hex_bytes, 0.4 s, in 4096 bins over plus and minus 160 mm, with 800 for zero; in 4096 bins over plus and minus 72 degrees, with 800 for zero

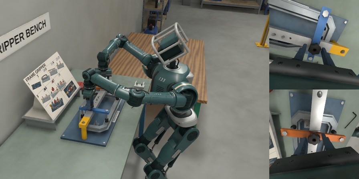R -172 917 1579, 0 100 0, 99 0 15, 50. L -226 917 1326, 0 100 -1, -15 -1 -99, 50. Base. Camera 1086, 2 51 86, 100 -5 0

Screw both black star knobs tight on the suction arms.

7F97F78077F38022E68A88008008008008022EC8A8800800800
